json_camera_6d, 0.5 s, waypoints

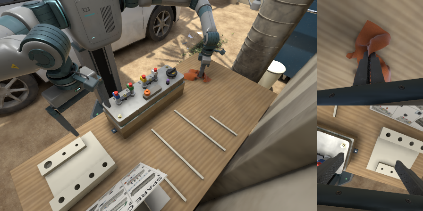R -227 40 505, -1 61 79, -57 65 -50, 128. L 290 -212 1027, -1 61 79, -18 78 -61, 3. Base. Camera 1482, 1 -61 -79
{"right": {"position": [-0.227, 0.040, 0.505], "rotation": [0.819, 0.462, -0.340, -0.573, 0.646, -0.504], "gripper": 0.128}, "left": {"position": [0.290, -0.212, 1.027], "rotation": [0.984, 0.148, -0.099, -0.177, 0.776, -0.605], "gripper": 0.003}, "base": [0.000, 0.000, 0.000]}

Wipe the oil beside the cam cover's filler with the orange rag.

{"right": {"position": [-0.228, 0.041, 0.505], "rotation": [0.811, 0.469, -0.350, -0.585, 0.637, -0.502], "gripper": 0.128}, "left": {"position": [0.290, -0.213, 1.028], "rotation": [0.984, 0.147, -0.100, -0.177, 0.775, -0.606], "gripper": 0.049}, "base": [0.000, 0.000, 0.000]}
